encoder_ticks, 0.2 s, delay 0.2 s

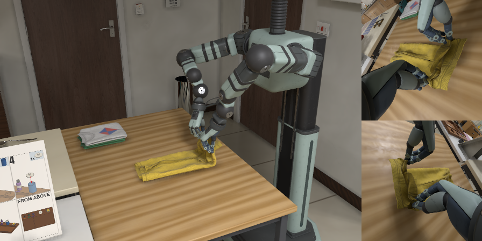R joints 72 34 89 116 64 30 -45, 387 -46 86, -29 1 -96, 83 49 -25, 0, tips 14 30 105, 18 42 106, 7 42 105, -11 39 102. L joints 110 21 37 118 23 18 -33, 400 76 88, -28 0 -96, -84 49 25, 0, tips 12 -39 104, 19 -45 106, 4 -38 103, -11 -38 102. Torso joints 790. Base. Camera 1047 1302 832, -35 -84 -41, -92 40 -3
2870,2430,3064,3363,2775,2387,1541,0,14,30,105,18,42,106,7,42,105,-11,39,102,3295,2288,2468,3391,2308,2248,1671,0,12,-39,104,19,-45,106,4,-38,103,-11,-38,102,790,0,0,2048

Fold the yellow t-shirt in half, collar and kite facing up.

2888,2415,3070,3279,2771,2306,1499,0,18,69,83,15,19,94,4,32,99,-11,39,102,3294,2276,2474,3313,2310,2150,1663,0,18,-72,82,16,-23,95,4,-33,100,-11,-38,102,791,0,0,2048
